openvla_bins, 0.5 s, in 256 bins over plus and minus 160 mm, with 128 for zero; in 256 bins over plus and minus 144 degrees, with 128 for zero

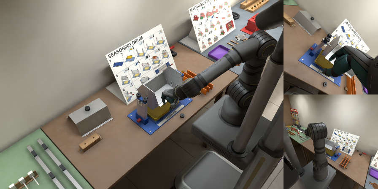R 118 49 1236, 0 70 72, -60 -58 56, 18, tips 13 18 104, 12 61 106, 5 36 63. Base. Camera 1116, -1 -69 -72

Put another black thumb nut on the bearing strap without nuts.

129 128 128 128 128 128 58 128 128 128 128 128 128 128 128 128 129 21 128
